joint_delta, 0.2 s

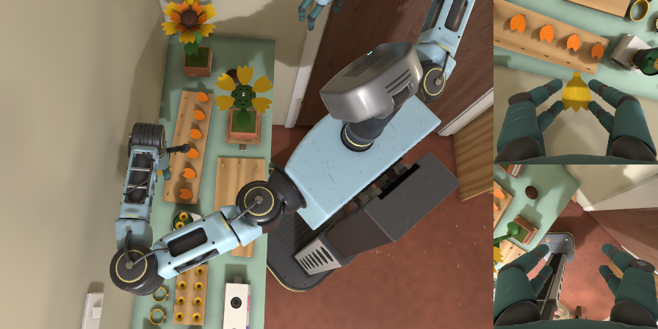R joints 126 64 -107 118 -69 97 -36, 397 -245 353, 1 0 -100, -1 -100 0, 74, tips 19 -45 131, 19 45 131, -19 45 131, -19 -45 131. L joints 84 84 -94 126 80 -84 14, 379 340 178, 4 7 -100, -88 48 0, 35, tips 19 25 131, 19 -26 131, -19 -25 131, -19 27 131. Torso joints 758. Base. Camera -39 364 1284, 23 -19 -95, -63 -78 0

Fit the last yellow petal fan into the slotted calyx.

R502500497500500498499501t500499500i500501500m500501500r500499500 L621426508509604392697499t500500500i500500500m500501499r500499500 B500500500
